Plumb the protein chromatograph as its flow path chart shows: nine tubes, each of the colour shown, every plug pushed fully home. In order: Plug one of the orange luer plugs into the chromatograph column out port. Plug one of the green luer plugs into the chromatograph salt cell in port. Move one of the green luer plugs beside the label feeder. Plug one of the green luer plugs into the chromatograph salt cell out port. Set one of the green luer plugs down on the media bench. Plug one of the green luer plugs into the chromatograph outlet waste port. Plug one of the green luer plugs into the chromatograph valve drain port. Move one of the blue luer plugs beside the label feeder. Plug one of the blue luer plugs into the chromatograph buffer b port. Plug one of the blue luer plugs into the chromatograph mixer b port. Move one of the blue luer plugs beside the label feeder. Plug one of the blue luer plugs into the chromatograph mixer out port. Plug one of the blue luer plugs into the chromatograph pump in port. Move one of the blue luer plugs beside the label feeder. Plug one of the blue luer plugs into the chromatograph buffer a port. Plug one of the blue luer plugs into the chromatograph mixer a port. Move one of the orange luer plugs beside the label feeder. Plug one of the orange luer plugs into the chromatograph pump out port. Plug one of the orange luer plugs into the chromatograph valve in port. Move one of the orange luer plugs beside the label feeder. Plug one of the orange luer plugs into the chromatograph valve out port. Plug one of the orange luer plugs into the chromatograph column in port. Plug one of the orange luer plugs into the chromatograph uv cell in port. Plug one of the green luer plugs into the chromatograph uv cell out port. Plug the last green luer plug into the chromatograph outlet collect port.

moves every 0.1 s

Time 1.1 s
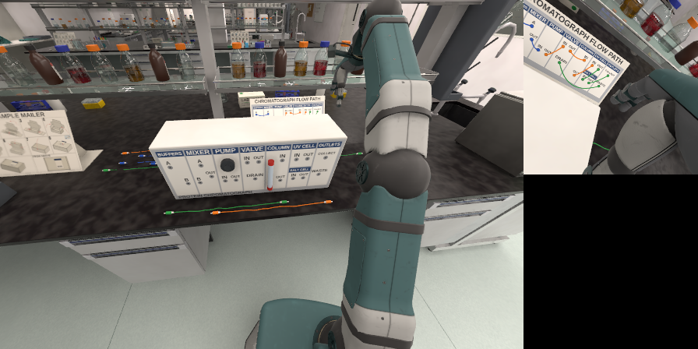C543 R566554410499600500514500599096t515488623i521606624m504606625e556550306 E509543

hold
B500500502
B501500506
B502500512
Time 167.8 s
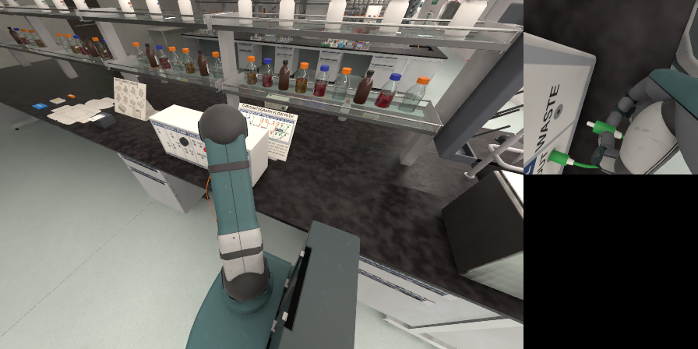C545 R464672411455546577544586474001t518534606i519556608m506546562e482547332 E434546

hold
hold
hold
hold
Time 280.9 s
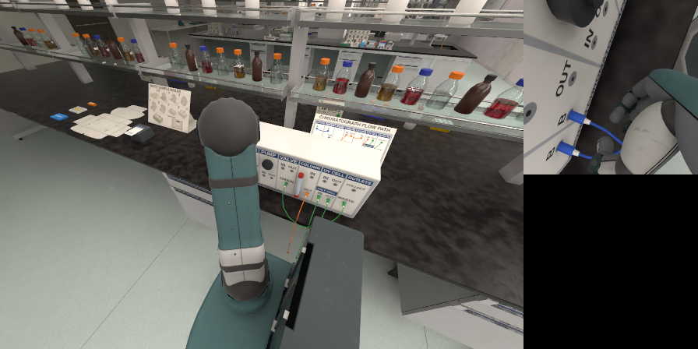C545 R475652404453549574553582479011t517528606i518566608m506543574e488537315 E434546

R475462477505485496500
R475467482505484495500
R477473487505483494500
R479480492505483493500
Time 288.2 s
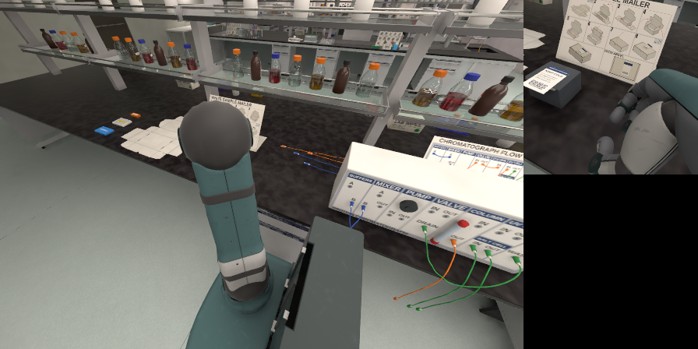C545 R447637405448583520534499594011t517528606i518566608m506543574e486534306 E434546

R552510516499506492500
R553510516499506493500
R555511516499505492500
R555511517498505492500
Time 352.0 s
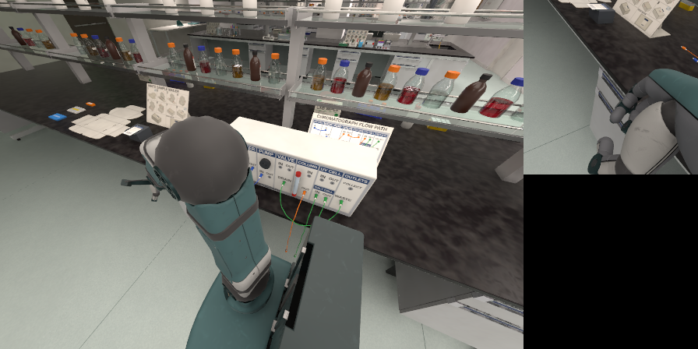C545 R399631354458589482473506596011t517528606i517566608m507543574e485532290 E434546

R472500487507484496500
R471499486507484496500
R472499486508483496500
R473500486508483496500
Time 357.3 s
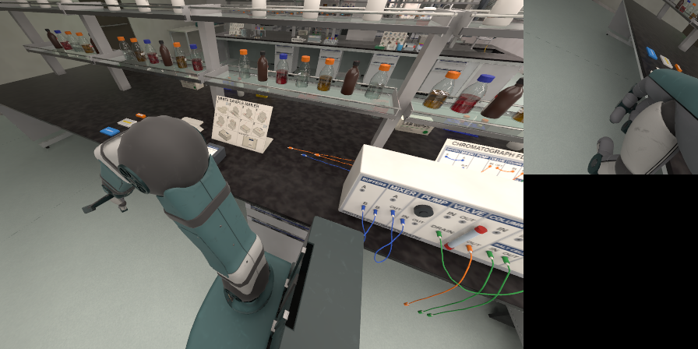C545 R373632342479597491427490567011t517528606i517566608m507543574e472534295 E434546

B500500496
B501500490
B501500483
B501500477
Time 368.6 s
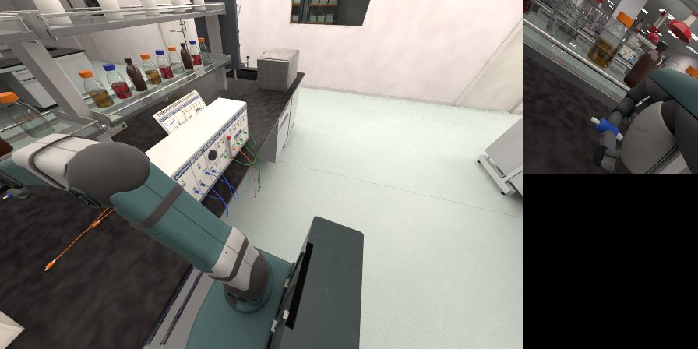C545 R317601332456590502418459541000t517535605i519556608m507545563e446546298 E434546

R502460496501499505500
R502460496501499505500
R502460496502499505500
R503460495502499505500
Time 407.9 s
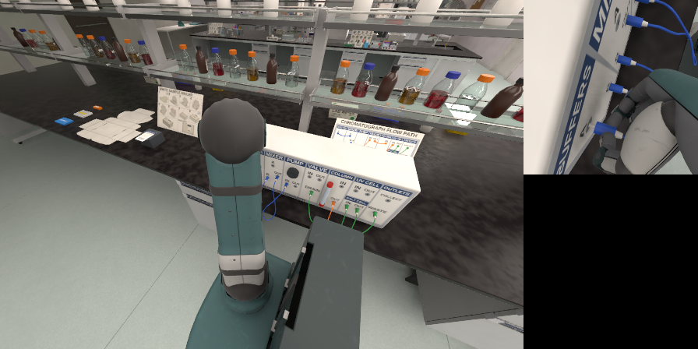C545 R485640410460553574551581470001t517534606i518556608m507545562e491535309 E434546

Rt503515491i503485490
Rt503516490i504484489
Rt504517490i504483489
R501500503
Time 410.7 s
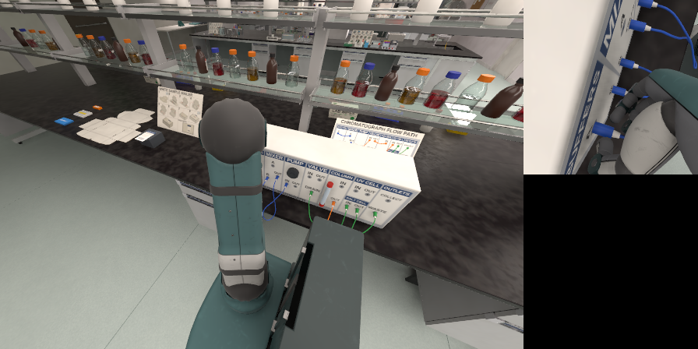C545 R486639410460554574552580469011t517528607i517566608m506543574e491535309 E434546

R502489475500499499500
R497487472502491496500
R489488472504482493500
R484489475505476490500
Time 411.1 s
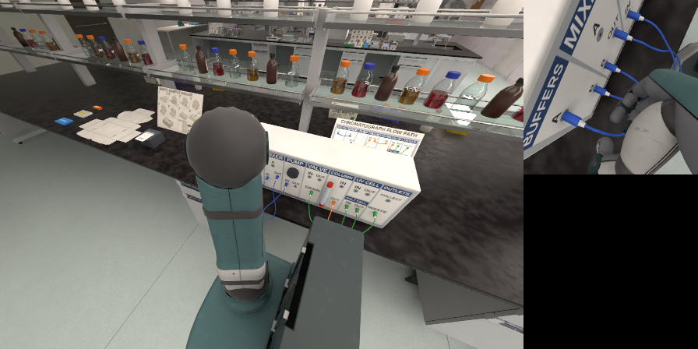C545 R484634400453554570559578479011t517528607i517566608m506543574e491532296 E434546

R482491479505474489500
R480492482505474488500
R479492483505474488500t500497500i500502500
R479494484506474488500
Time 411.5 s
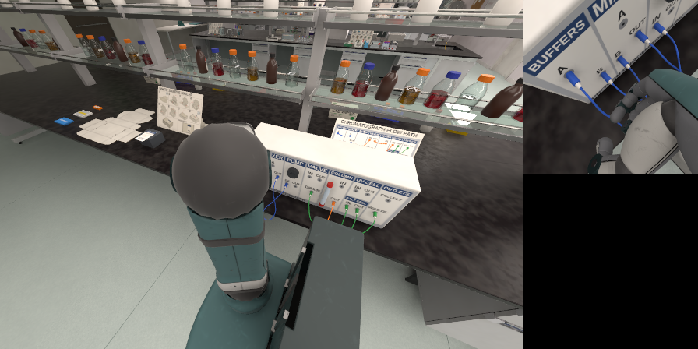C545 R476631391439559553574567511012t517528607i517566608m506543574e492531285 E434546

R479497486506474488500
R478502488506474488500
R477505490506474487500
R477509493507474487500
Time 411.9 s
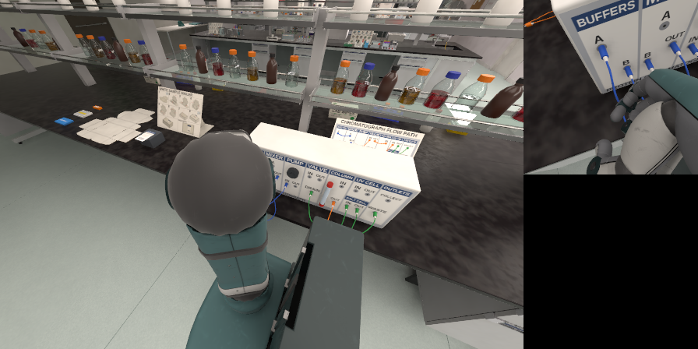C545 R466632384434568532573547550015t517525607i517568608m506544574e492531281 E434546

R477513494507475487500
R477518496507475487500
R477521498507475487500
R476524499508475487500
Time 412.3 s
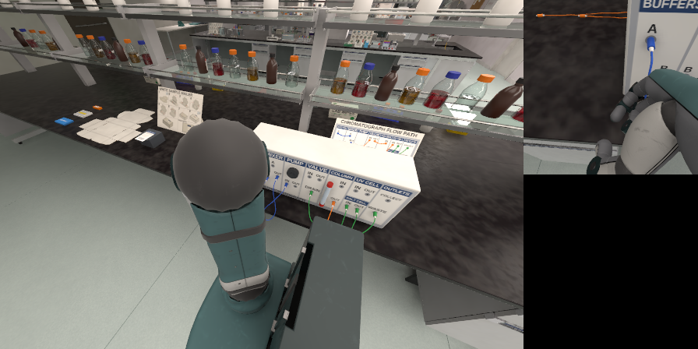C545 R457640382439578515556528578015t517525607i517568608m506544574e491531287 E434546

R476527499509475487500
R476528499509476487500
R476529499509476487500
R477529499510476487500
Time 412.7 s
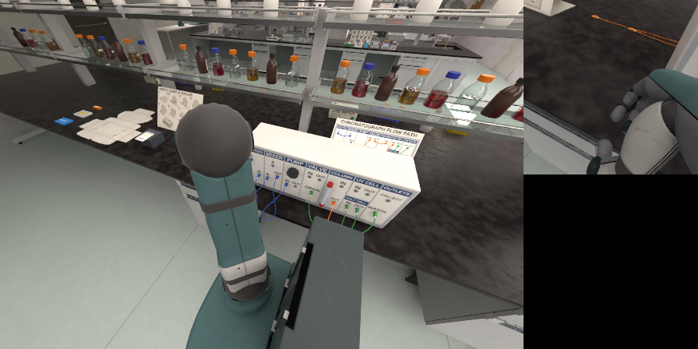C545 R448653382452588507527507596015t517525607i517568608m506544574e486533301 E434546

R477529499510476487500
R479530497510477486500
R482531496511477486500
R486532496512478486500
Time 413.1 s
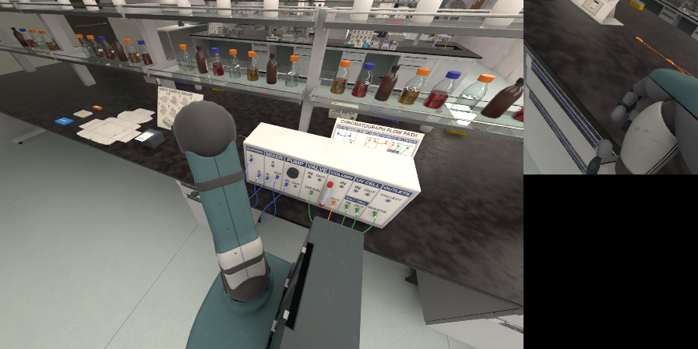C545 R442664381467594507496492600015t517525607i517568608m506544574e478538315 E434546

R490534495513479485500
R496536494513479484500
R502538493514480483500
R509540492514482483500
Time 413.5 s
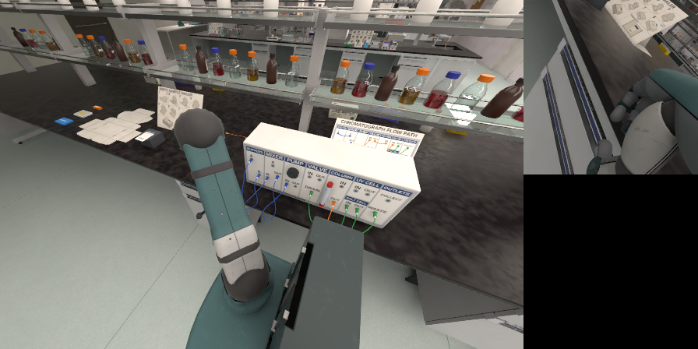C545 R441680379487597519462478590015t517525607i517568608m506544574e470548330 E434546

R515542490515483482500
R520544489515484481500
R522545489515485481500
R523545487515485480500
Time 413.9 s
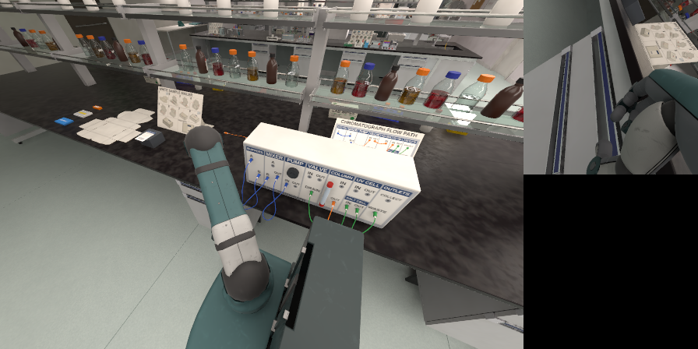C545 R451700375508591541433474570015t517525607i517568608m506544574e463568348 E434546

R524545485516486479500
R524545485516486479500
R524545485515487478500
R524546487515488478500
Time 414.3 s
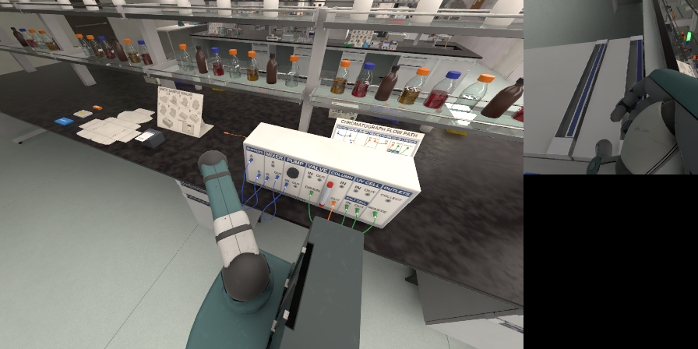C545 R461719370524573564414485549015t517525607i517568608m506544574e460599361 E434546

R524547490514490479500
R522546496511494483500
R518543502508497487500
R513534506504500493500
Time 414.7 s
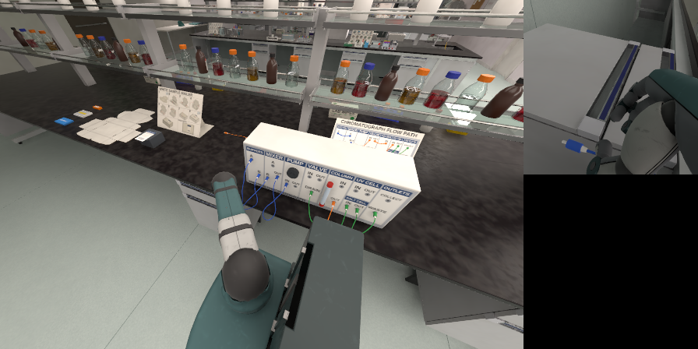C545 R470737369533555576409499541015t517525607i517568608m506544574e465627364 E434546

R509524507501502497500
R505513505
hold
hold
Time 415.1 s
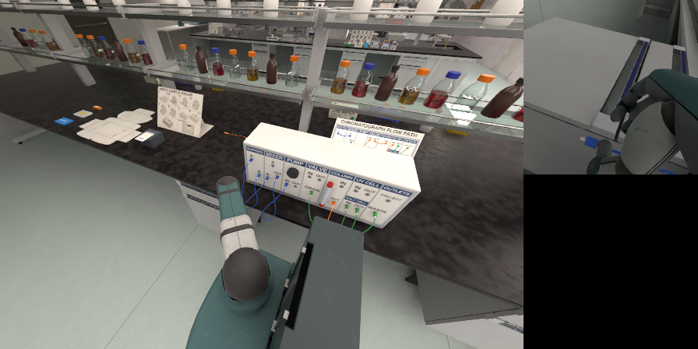C545 R472742371536555576409500542015t517525607i517568608m506544574e468633364 E434546

hold
R500504507500501501500
R501508516501502501500
R503509521501503500500
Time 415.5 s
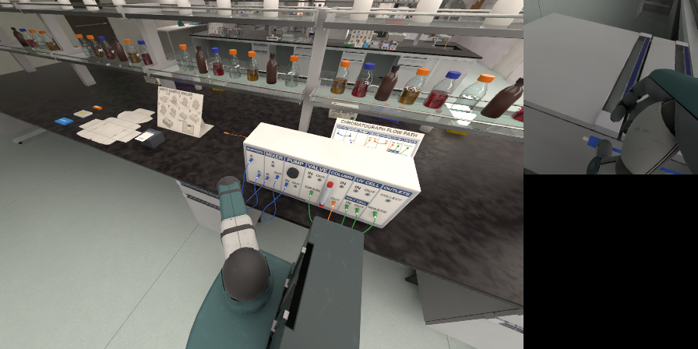C545 R472744375537554575410499544015t517525607i517568608m506544574e469633364 E434546

R505509523501503499500
R505506521501503500500
R506503517500503500500t500502500
R506501514500503500500t500504499i500497499m500500499
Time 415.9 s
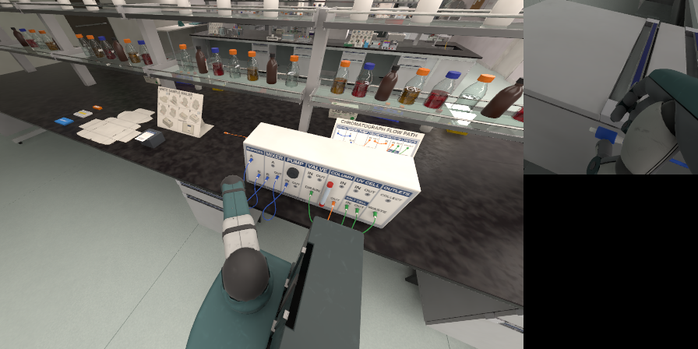C545 R475746384540554574412499548014t517526607i517568608m506544574e472633365 E434546

R505500510t500503500i500497500m501500500
R503500505500501500500t500503499i500496499m500500499
Rt500499500i500500501m500500501
Rt500502499i500497499m500500499
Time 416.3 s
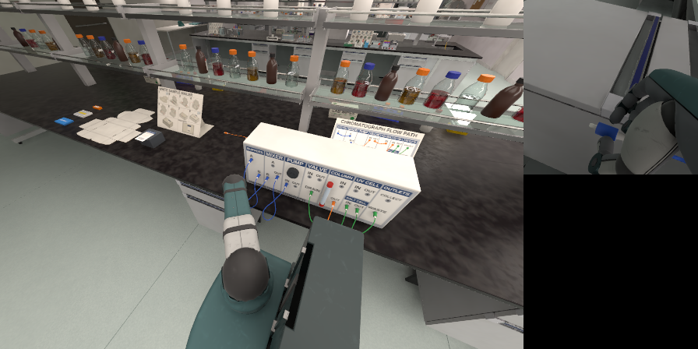C545 R476747386541554574413499549010t517528606i517565608m506543574e474632365 E434546

Rt500502500i500496500m500500501
Rt501504500i501495500
Rt501503501i501496501
Rt500503500i500496500
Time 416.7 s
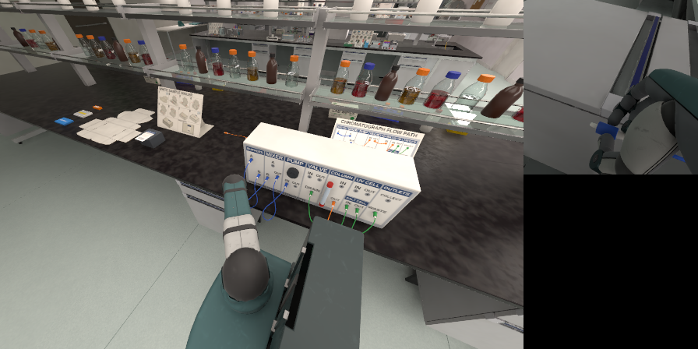C545 R476747386541554574413499549004t518532606i518560608m506543574e474632365 E434546

Ri500495500
Rt500503500i500495500
Rt500501499i500498499
Rt502508496i502492495m500500497
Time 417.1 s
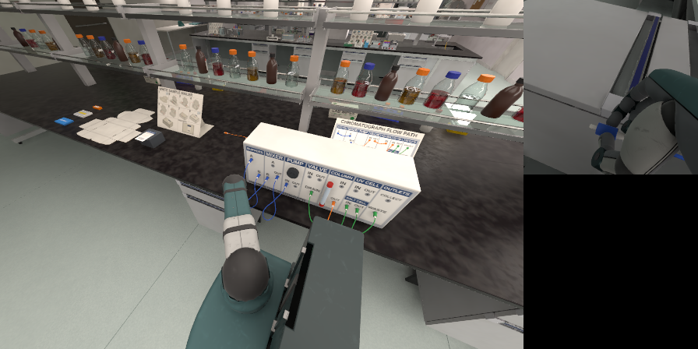C545 R476747386541554574413499549002t517533607i518557609m506543574e474632365 E434546

Rt502515491i503487490
Rt502516491i503485490m500500497
Rt502517491i503483490m500500497
Ri503483489m500500497
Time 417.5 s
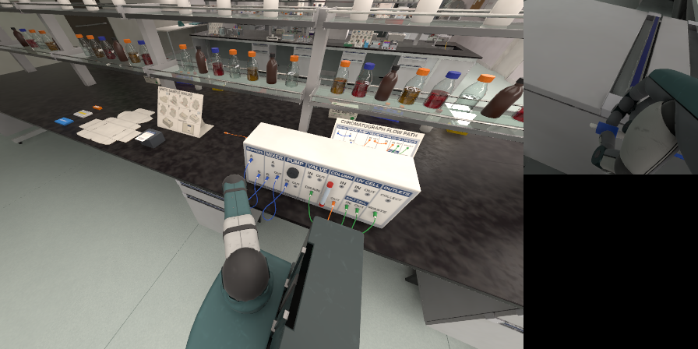C545 R476747386541554574413499549000t518535606i519557608m506544570e474632365 E434546

Rt501514493i502486492m500500497
Rt501510495i502490494m500500497
Rt500508496i501492495m500500497
Rm500500497
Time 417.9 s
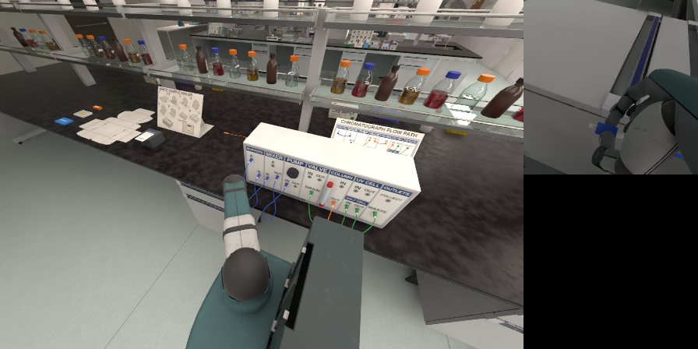C545 R476747386541554574413499549001t518535606i519557608m506544567e474632365 E434546

Rt501508496m500500497
hold
hold
R498488494498502505500t501509495i502491494m500501498
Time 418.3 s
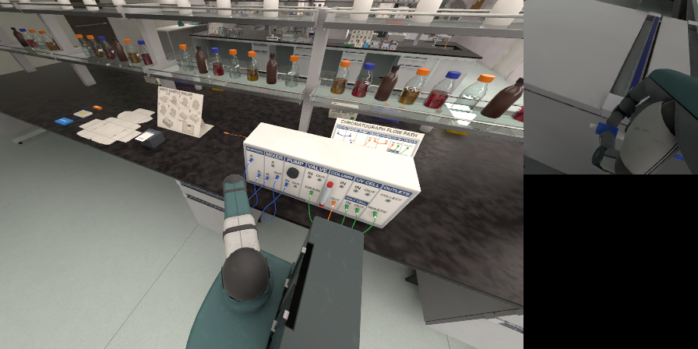C545 R476746385541554573413498550001t518535606i518557608m506544564e474632365 E434546

R494476487495503510500
R491464484493505514500t501510495i502490494m500501499
R488457484491507518500t501512494i502489493
R485451490490508520500t502513493i503487492
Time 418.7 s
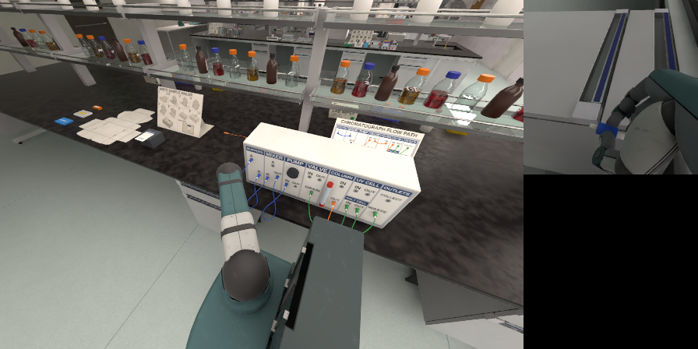C545 R471731378532571563420486558001t518535606i518557608m506545563e471617366 E434546

R482449497489509521500t502515492i503486491
R481448504488510521500t502517490i503484489
R480448507488511521500i504483489
R480449509488512520500
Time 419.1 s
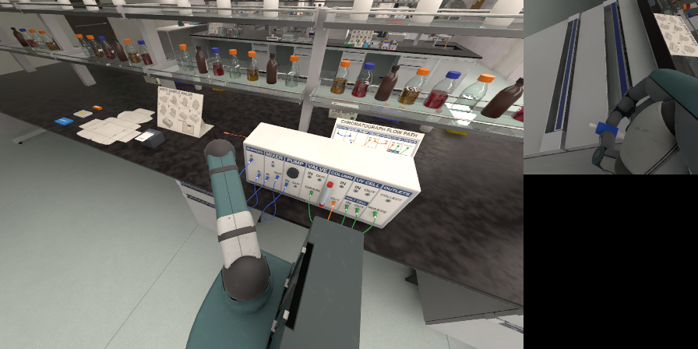C545 R462709379516588545436475573001t518535606i519556608m506545563e468587360 E434546

R479450510488512520500
R479450510488512519500
R479449510488513518500
R480449508488513518500
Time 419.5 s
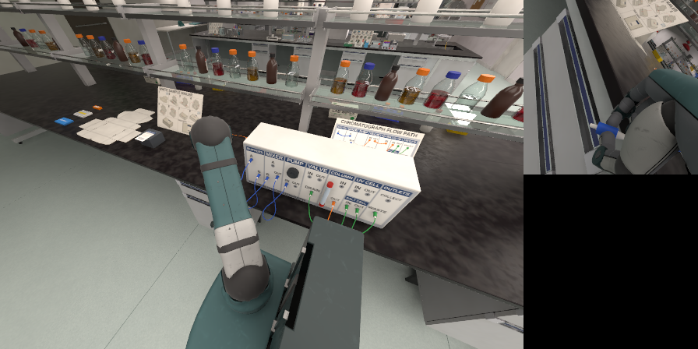C545 R454691382500596529456474586001t518535606i518556608m506545563e471559343 E434546

R481450507488514518500
R485452506487516518500
R491454505487518518500
R498458503488520517500
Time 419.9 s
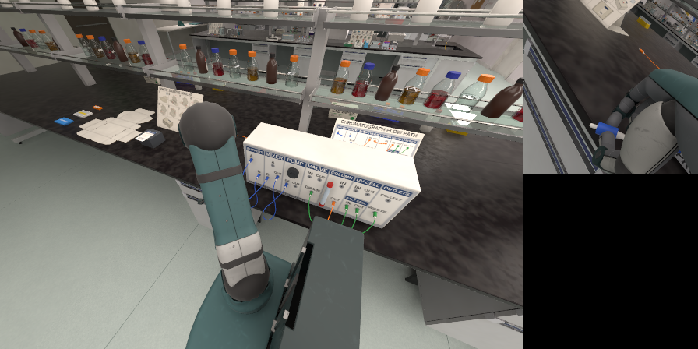C545 R447670384479597514484483597001t518535606i518556608m506545563e477542322 E434546

R505463501488521516500
R510467501489521516500
R514470501490522515500
R518473500490523514500
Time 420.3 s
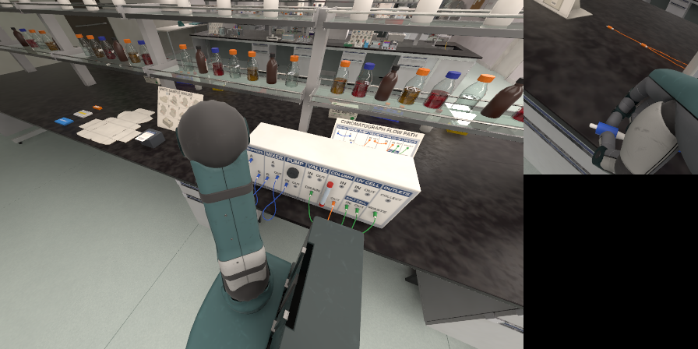C545 R451654384458590508521501598001t518535606i518556608m506545563e484535306 E434546

R520474499490523514500
R522475498491523514500
R523476497491524513500
R523477497491524513500
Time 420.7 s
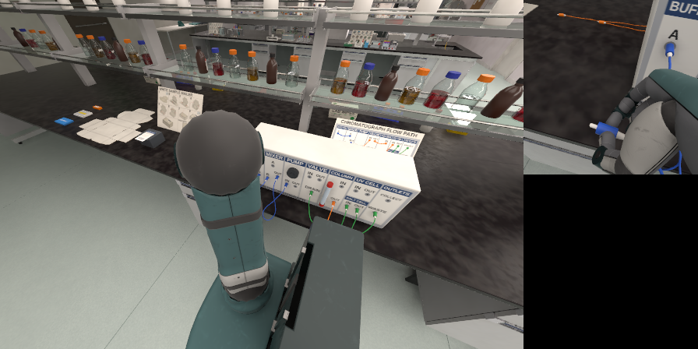C545 R459643383443581514551522583001t518535606i518556608m506545563e490532293 E434546

R523477498492524513500
R525479498493524513500
R526482498493525512500
R527486499493525512500
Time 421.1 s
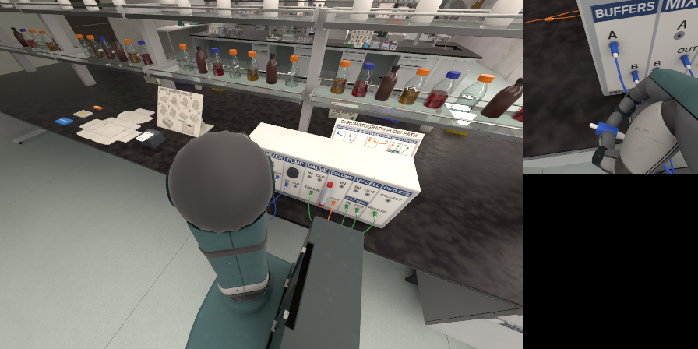C545 R469634383436572528571541557001t518535606i518556608m506545563e492531282 E434546

R528488501494525511500
R530492502494525511500
R531496503495526511500
R533500504495526511500
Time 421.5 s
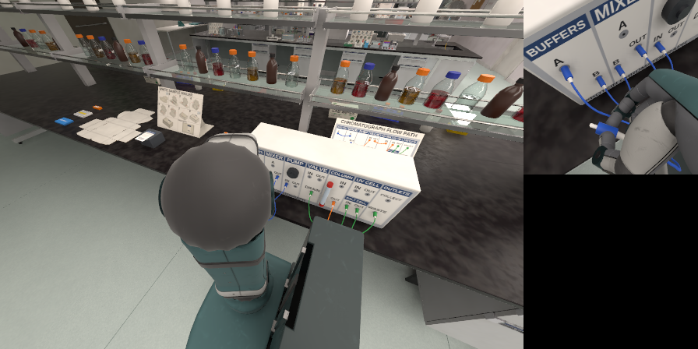C545 R481631384439564547578558524001t518535606i518556608m506545563e492531277 E434546

R534502505496526510500
R536505505496526510500
R537508506496527510500
R538509508496527510500
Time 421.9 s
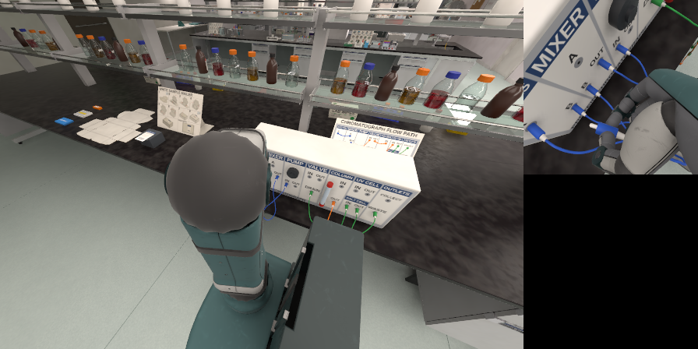C545 R495633387452559565571570490001t518535606i518556608m506545563e492531281 E434546

R538511510497526509500
R533515515498520507500
R527518520499514504500
R519514520499508502500
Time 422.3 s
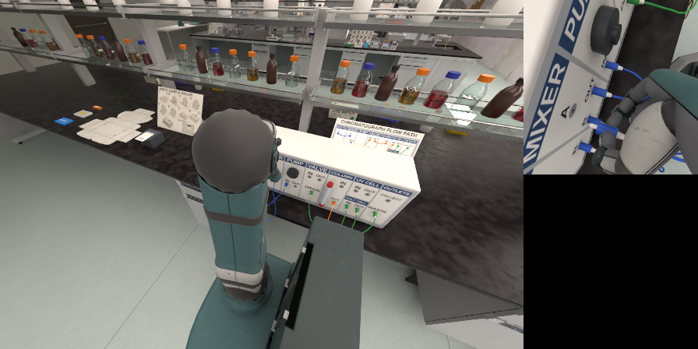C545 R507639395465557574559575470001t518535606i518556608m506545563e494532294 E434546

R512507515
R507502508
hold
hold
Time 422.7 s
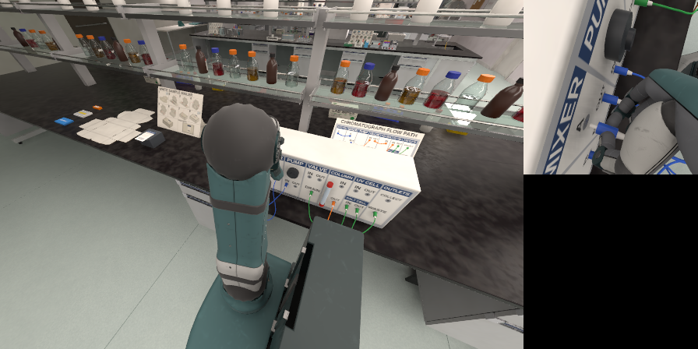C545 R510640398466557574558575469001t518535606i518556608m506545563e495533299 E434546

hold
R501500500500499499500
R502500501499498499500
R502500501499498499500
R502500502
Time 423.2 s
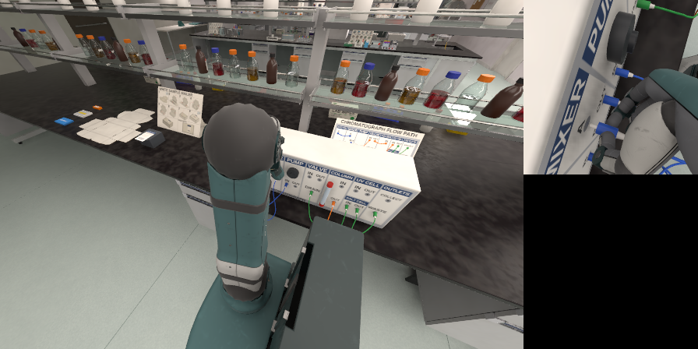C545 R510640398465558573560574469001t518535606i518556608m506545563e495533300 E434546

hold
R501500502
R501500503
R501500503
